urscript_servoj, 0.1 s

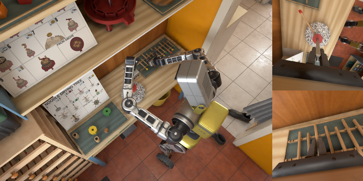R joints 59 47 -89 79 16 -41 -98, 614 -317 40, 75 -13 -64, -17 -99 0, 9. L joints 94 8 -86 64 -88 96 -43, 520 14 260, 0 0 -100, -99 16 0, 14. Torso joints 480. Base. Camera 41 527 1471, 29 -33 -90, -78 -62 -2
servoj([1.0254, 0.8190, -1.5478, 1.3786, 0.2720, -0.7135, -1.7048]) # right
rq_move(235) # right
servoj([1.6429, 0.1331, -1.4951, 1.1169, -1.5413, 1.6780, -0.7422]) # left
rq_move(223) # left
set_torso([0.480])
set_base([0.000, 0.000, 0.0000])

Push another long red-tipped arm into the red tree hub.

servoj([1.0473, 0.8789, -1.5640, 1.5309, 0.2731, -0.7482, -1.7261]) # right
rq_move(255) # right
servoj([1.6371, 0.1256, -1.4999, 1.1054, -1.5443, 1.6748, -0.7479]) # left
rq_move(255) # left
set_base([0.000, 0.000, 0.0003])
